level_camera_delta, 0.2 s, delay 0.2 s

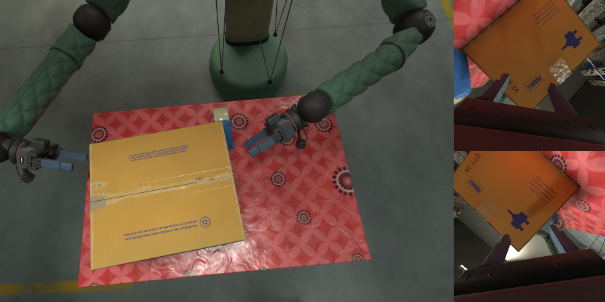R -439 708 222, 97 22 -13, -11 82 56, 80. L 54 709 260, -84 23 -49, 11 -82 -56, 80. Camera 1638, -2 94 33, 100 2 0

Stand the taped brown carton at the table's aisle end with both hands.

R516500486 L487500497
